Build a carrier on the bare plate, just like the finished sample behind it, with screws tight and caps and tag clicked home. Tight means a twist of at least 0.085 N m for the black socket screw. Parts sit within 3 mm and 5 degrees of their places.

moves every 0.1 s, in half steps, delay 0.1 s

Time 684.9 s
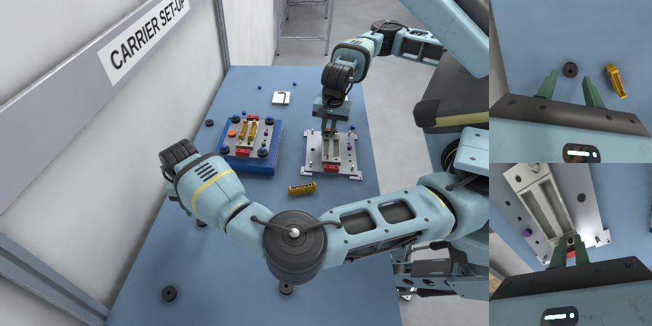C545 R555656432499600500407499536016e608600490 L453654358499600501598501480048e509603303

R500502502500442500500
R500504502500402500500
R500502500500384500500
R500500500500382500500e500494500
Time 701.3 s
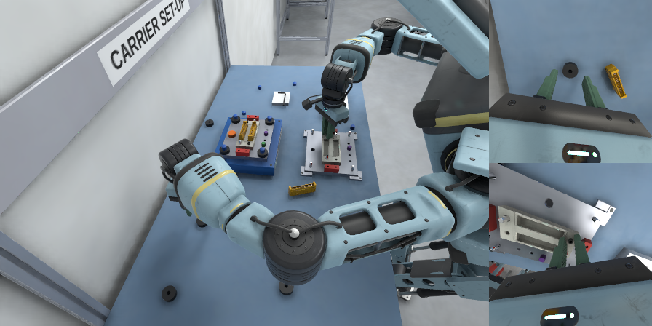C545 R555657432499600500451500587016e608599490 L453654358499600501598501480048e509603303

hold
R500500500
hold
R500500500500500500484
hold
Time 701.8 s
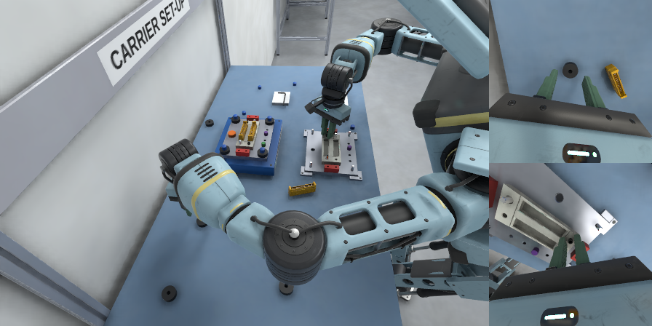C545 R555657432499600500437499578016e608599490 L453654358499600501598501480048e509603303

R500500500
hold
R500500500500516500500
R500500500500560500500e500492500
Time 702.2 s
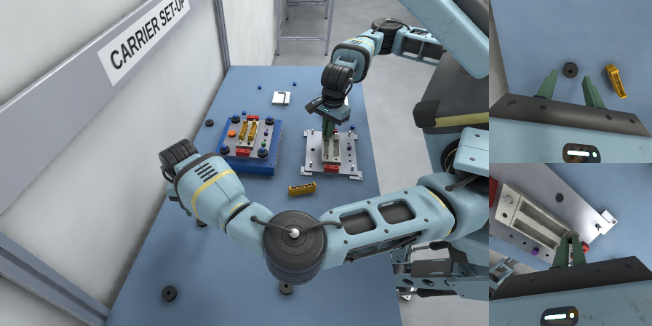C545 R555657432499600500438499579008e608599490 L453654358499600501598501480048e509603303

R500500502500600500500
R500500502500616500500
R500500500500618500500
R500500500500618500500
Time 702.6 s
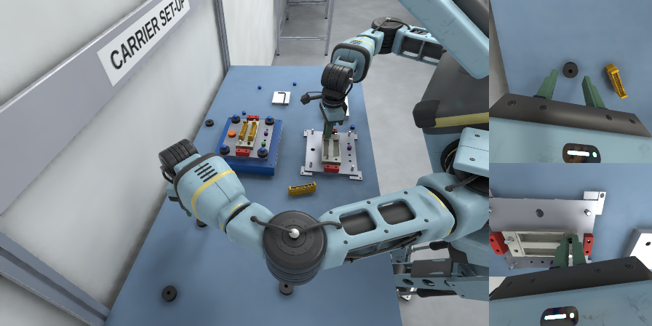C545 R555657432499600500506500600008e608598490 L453654358499600501598501480048e509603303

R502500500498618500500
R502500500498618500500
R500500500498618500500e502496502
R500500500500618500500 L500500500
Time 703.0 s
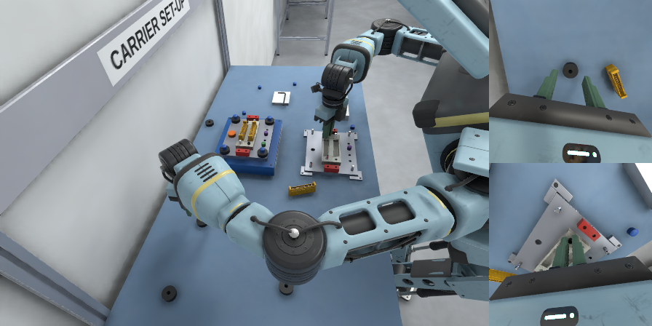C545 R555657432499600500581501559008e608599490 L453654358499600501598501480048e508603303

R500500500500620500500
R500500500498618500500
R500500500498618500500
R500500500500618500500e500498500
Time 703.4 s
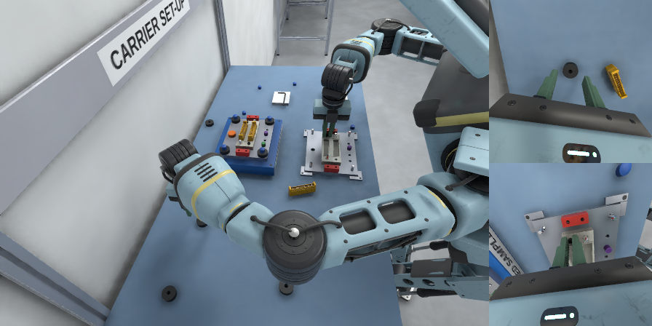C545 R555657432499600500597501474008e608599490 L453654358500600501598501480048e509603303

R500500500500618500500
R500500500500618500500
R500500500498618500500
R500500500498616500500e500498500
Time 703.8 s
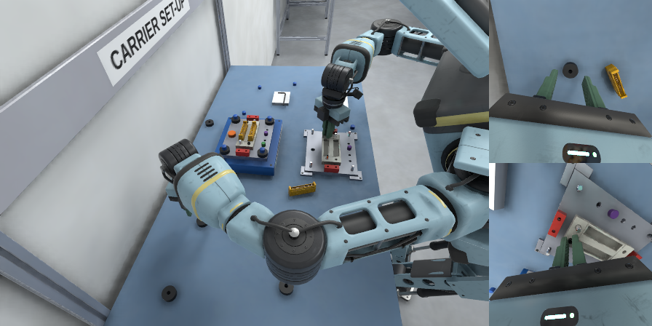C545 R556657432499600500541501409008e608600490 L453654358499600501598501480048e509603303

R500500500500618500500
R500500500500620500500
R500500500500618500500
R500500500500618500500
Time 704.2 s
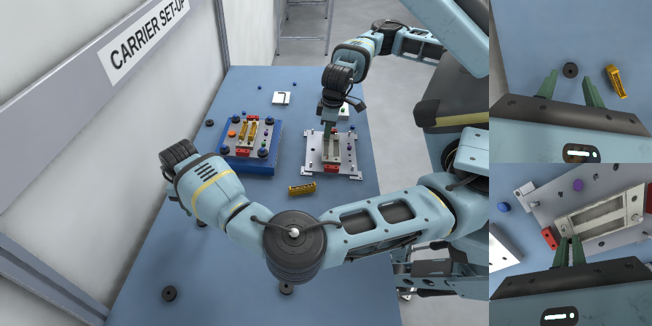C545 R556657432499600500455500411008e608600490 L453654358499600501598501480048e509603303

R500500500498620500500
R500500502498618500500e500498500
R500500502500618498500
R500500502500618498500
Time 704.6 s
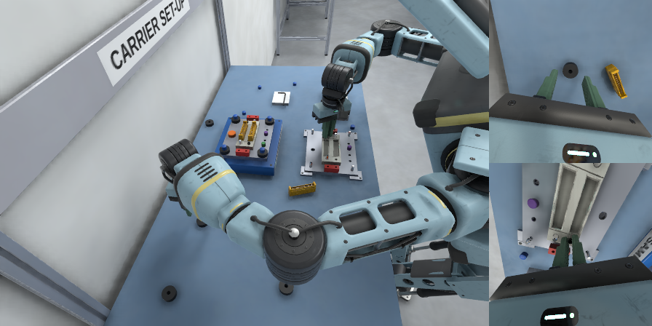C545 R555657432499600500403499478008e608600490 L453654358499600501598501480048e509603303

R500500502500604500500
R500500502500560500500
hold
hold
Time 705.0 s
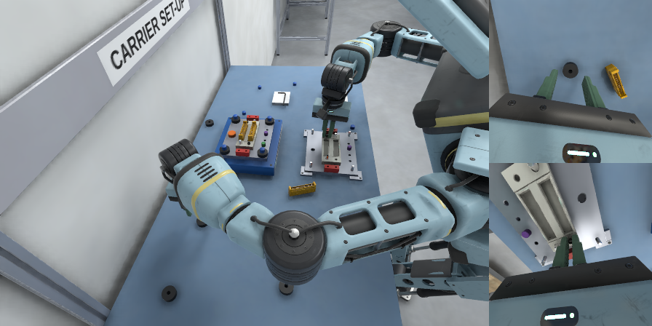C545 R555657432499600500407499537008e608601490 L453654358499600501598501480048e509603303

R500500502500500500514
R500500502500500500507
hold
hold
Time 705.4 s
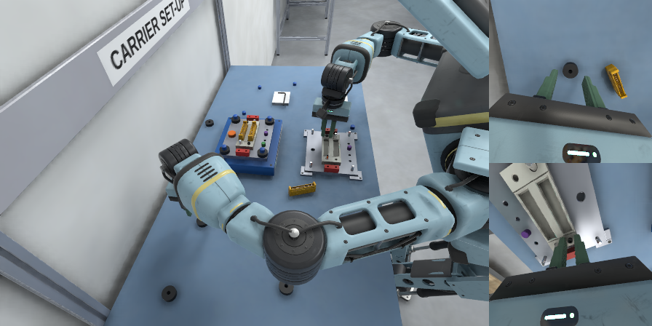C545 R555657432499600500407499537015e608601490 L453654358499600501598501480048e509603303

R500500498500498500500
R500500498500468500500
R500500500502424500500
R502500500502400500500e500492500
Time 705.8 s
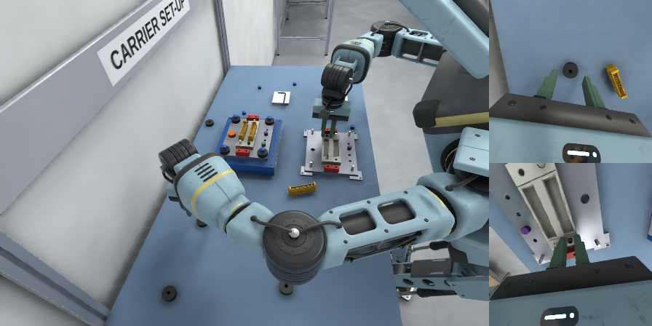C545 R555657432499600500402499521015e608601490 L453654358499600501598501480048e509603303

R500500500500392500500
R500500500500392500500
R500500500500394500500
R500500500500394500500
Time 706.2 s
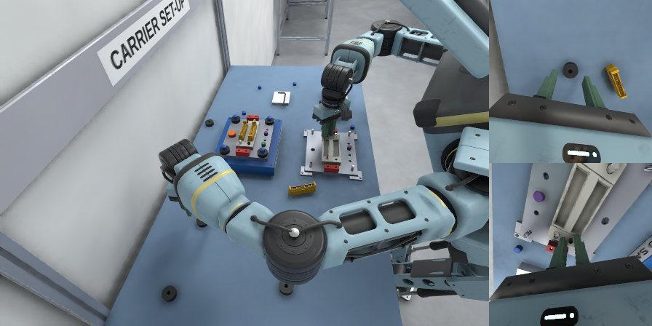C545 R556657432499600500417499444015e608600490 L453654358499600501598501480048e509603303

R500500500500392500500e500492500
R500500500500392500500
R500498500500392500500
R500500500500394500500
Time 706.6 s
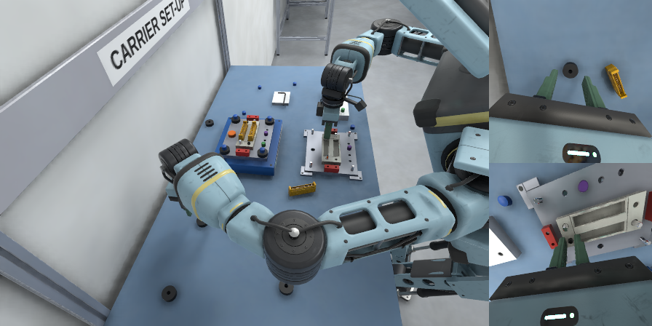C545 R556657432499600500483500401015e608599490 L453654358499600501598501480048e509603303

R500500500500394500500
R500500500500394500500e500494500
R500500500500392500500
R500500500500392500500
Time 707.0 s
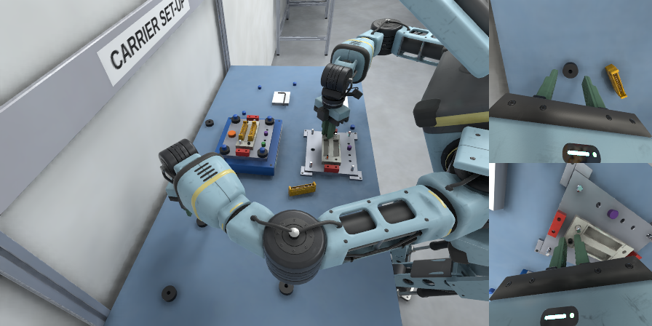C545 R556657432499600500559500419015e608599490 L453654358499600501598501480048e509603303

R500502500500392500500
R500500500500392500500
R500500500500394500500e500494500
R500500500500424500500
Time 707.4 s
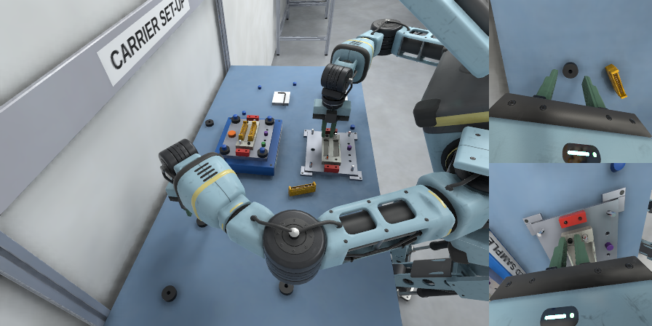C545 R556657432499600500599501487015e608600490 L453654358499600501598501480048e509603303

R500500500500468500500
hold
hold
R500500500500500500485
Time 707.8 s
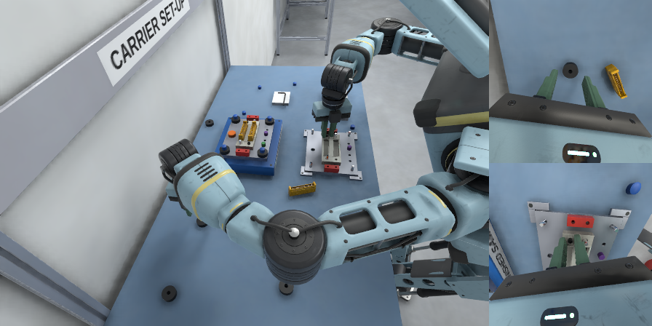C545 R556657432499600500599501511015e608599490 L453654358499600501598501480048e509603303

hold
hold
hold
R500500502500514500500
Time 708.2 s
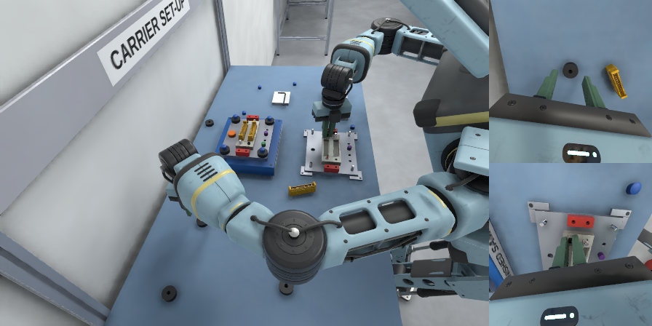C545 R555657432499600500599501511009e608599490 L453654358499600501598501480048e509603303

R500500502500554500500
R500500502500588500500
R500500502500602500500
R500500502500604500500
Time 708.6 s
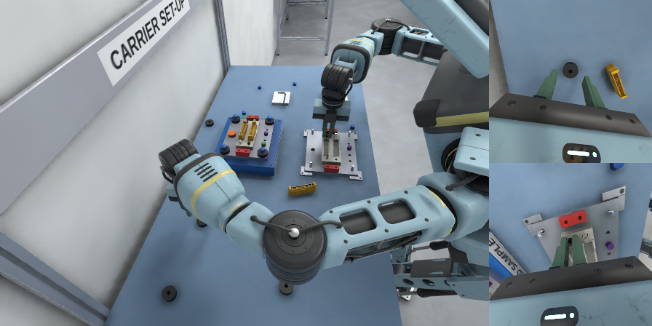C545 R555657432499600500594501466009e608599490 L453654358499600501598501480048e509603303

R500500502500604500500
R500500502500604500500e500494500
R500500502500606500500
R500500502500604500500
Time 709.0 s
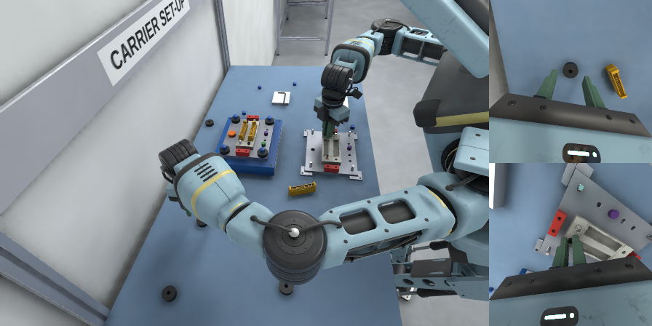C545 R555657432499600500543500410009e608600490 L453654358499600501598501480048e509603303

R500500502500604500500
R500500502500606500500
R500500500500604500500
R500500500500600500500
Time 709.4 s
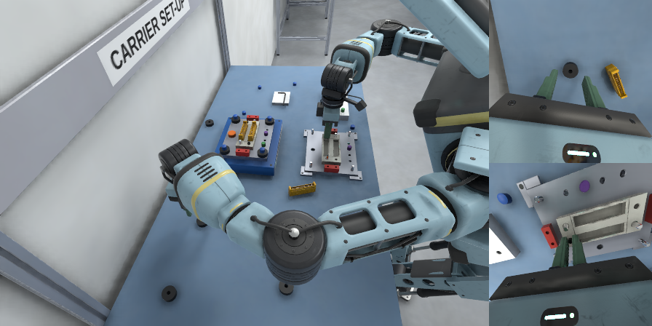C545 R555657432499600500467500406009e608600490 L453654358499600501598501480048e509603303

R500500500500586500500e500496500
R500500500500570500500
R500500500500564500500
R500500500500558500500
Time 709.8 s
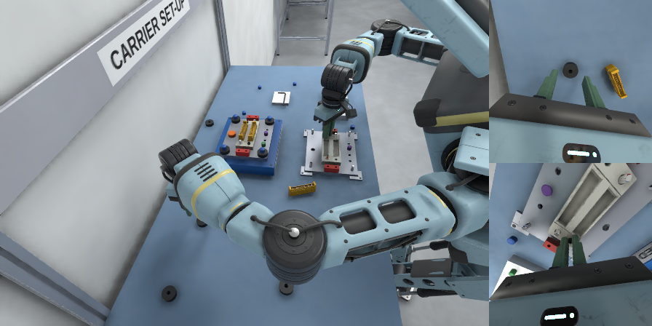C545 R555657432499600500418499442009e608600490 L453654358499600501598501480048e509603303

R500500500500542500500
R500500500500528500500
R500500500500522500500
R500500500500520500500
